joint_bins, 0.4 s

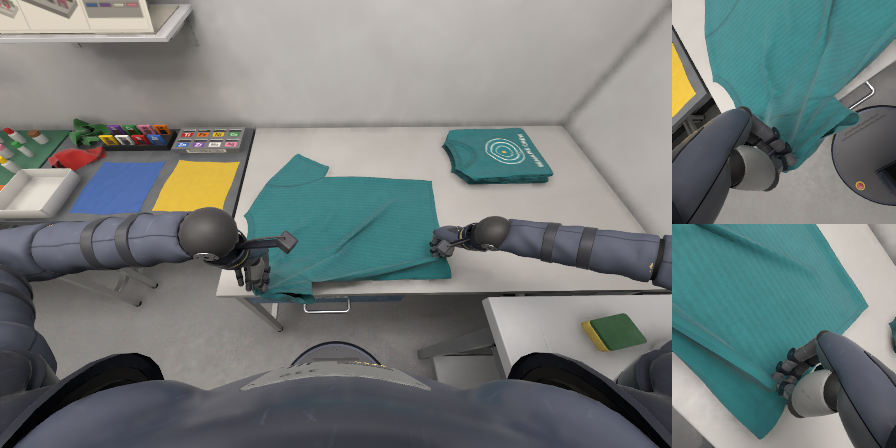R joints 63 66 -105 107 44 -40 49, 422 -305 868, -24 -7 -97, 93 26 -25, 0, tips 15 51 119, 23 57 126, 4 58 126, -12 50 122, -28 52 109. L joints 57 54 -81 143 57 -94 86, 280 158 1017, -50 0 -87, -87 0 50, 0, tips 13 -53 119, 21 -49 123, 2 -56 125, -12 -50 122, -27 -51 110. Torso joints 836. Base. Head 0 58. Camera 119 0 1533, 53 0 -85, 0 -100 0

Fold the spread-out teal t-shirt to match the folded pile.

128 129 128 129 127 128 130 0 128 128 128 128 128 128 128 128 128 128 128 128 128 128 128 132 128 123 128 128 131 130 0 128 128 128 128 128 128 128 128 128 128 128 128 128 128 128 129 128 128 128 128 128
